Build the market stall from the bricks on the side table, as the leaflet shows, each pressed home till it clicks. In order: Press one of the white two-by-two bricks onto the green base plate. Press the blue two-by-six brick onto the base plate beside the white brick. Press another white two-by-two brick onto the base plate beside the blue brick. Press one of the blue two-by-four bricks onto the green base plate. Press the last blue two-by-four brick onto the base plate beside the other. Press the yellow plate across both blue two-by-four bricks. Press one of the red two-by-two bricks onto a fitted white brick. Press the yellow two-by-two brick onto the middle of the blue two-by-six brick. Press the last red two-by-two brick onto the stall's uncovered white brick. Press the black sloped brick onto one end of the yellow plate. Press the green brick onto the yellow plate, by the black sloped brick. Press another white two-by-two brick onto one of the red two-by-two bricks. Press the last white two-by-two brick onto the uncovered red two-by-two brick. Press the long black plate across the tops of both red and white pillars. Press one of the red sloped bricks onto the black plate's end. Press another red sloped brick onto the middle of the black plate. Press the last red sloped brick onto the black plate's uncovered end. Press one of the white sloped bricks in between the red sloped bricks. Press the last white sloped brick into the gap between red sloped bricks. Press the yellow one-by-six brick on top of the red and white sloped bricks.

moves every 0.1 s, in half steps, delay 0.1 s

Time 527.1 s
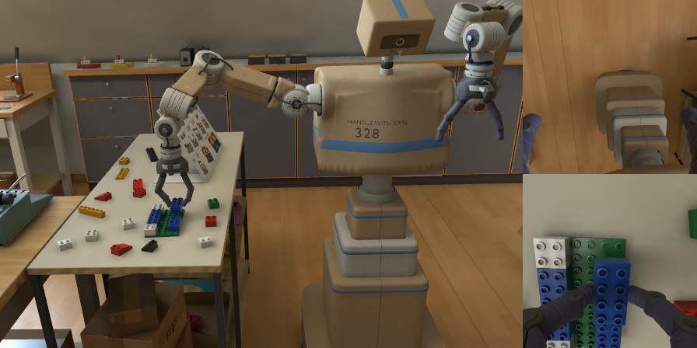C522 R433655576500600501600500503025t500480646i500521646e458564620 L627594535500600500400500501126t500575646i500426647e658529584

R502516504
R503514500
R503512500
R503508500499500501500
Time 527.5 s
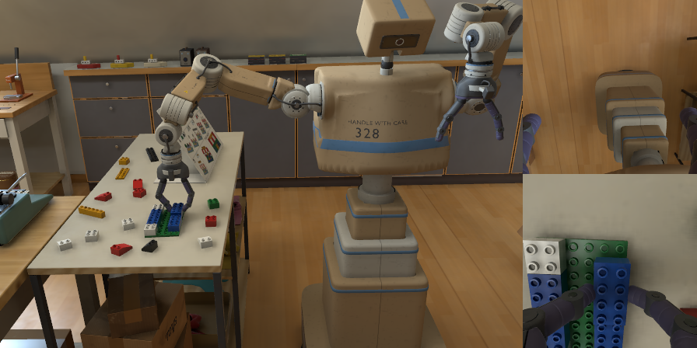C522 R432659575500600501600500503025t500480646i500521646e457566620 L627594535500600500400500501126t500575646i500426647e658529584

R503506503
R503508503
R504514504
R504518504
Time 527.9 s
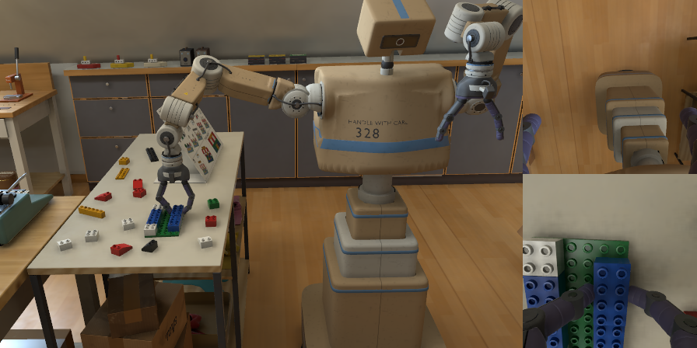C522 R432660575499600500600501503025t500480645i500521646e457567620 L627594535500600500400500501126t500575646i500426647e658529584

R504522504
R504520504
R504514504
R504506504
